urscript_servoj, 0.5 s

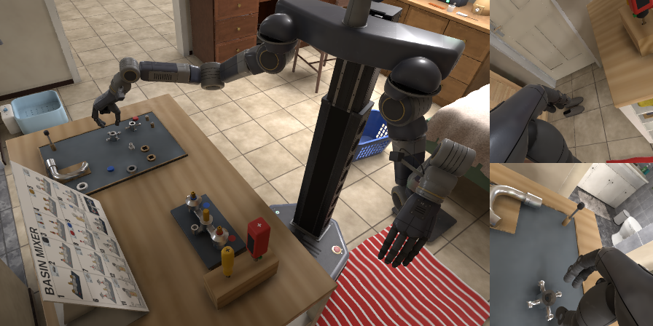R joints 78 59 -53 60 38 -65 11, 460 -676 920, 0 1 -100, 73 -69 -1, 35, tips 15 22 124, 24 72 125, 6 72 125, -10 40 66, -21 39 60. L joints 75 30 -33 130 44 -115 -8, 347 350 1017, 0 0 -100, -100 0 0, 96, tips 15 12 123, 21 -106 124, 4 -106 125, -13 -107 122, -28 -104 102. Torso joints 600. Base. Camera 937 320 1693, -58 -43 -70, -62 78 4
servoj([1.3682, 1.0365, -0.9277, 1.0447, 0.6672, -1.1302, 0.1888]) # right
rq_move(163) # right
set_thumb([0.015, 0.022, 0.124]) # right
set_index([0.024, 0.072, 0.125]) # right
set_middle([0.006, 0.072, 0.125]) # right
set_ring([-0.010, 0.040, 0.066]) # right
set_little([-0.021, 0.039, 0.060]) # right
servoj([1.3138, 0.5180, -0.5687, 2.2724, 0.7743, -2.0060, -0.1395]) # left
rq_move(0) # left
set_thumb([0.015, 0.012, 0.123]) # left
set_index([0.021, -0.106, 0.124]) # left
set_middle([0.004, -0.106, 0.125]) # left
set_ring([-0.013, -0.107, 0.122]) # left
set_little([-0.028, -0.104, 0.102]) # left
set_torso([0.600])
set_base([0.000, 0.000, 0.0000])

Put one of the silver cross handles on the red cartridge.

servoj([1.3613, 1.0116, -0.9358, 1.0516, 0.6436, -1.1113, 0.2049]) # right
rq_move(162) # right
set_base([0.000, 0.000, 0.0002])
